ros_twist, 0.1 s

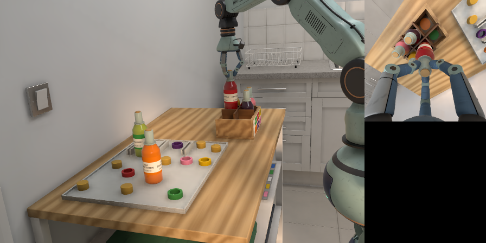R 453 -409 245, 0 1 -100, 96 29 0, 19, tips 0 -18 145, 15 9 146, -14 9 145. Base. Camera 127 1021 478, 34 -90 -28, -94 -34 -8

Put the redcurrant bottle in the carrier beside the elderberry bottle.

twist: {linear: {x: 0.001, y: 0.006, z: -0.113}, angular: {x: 0.00, y: 0.00, z: 0.00}}
gripper: {position: 0.023}
thumb: {thumb_x: 0.000, thumb_y: 0.000, thumb_z: 0.000}
index: {index_x: 0.000, index_y: 0.000, index_z: 0.000}
middle: {middle_x: 0.000, middle_y: 0.000, middle_z: 0.000}
cmd_vel: {linear: {x: 0.000, y: 0.000}, angular: {z: 0.00}}
